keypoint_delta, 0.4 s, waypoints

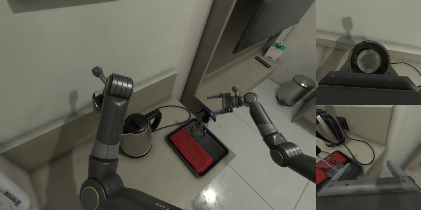R 377 691 607, -85 50 18, 21 0 98, 110. L -143 513 410, -35 86 37, 73 0 69, 77. Camera 1531, 9 76 64, 99 -11 0

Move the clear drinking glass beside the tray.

R500500500 L559479548565499491530500567
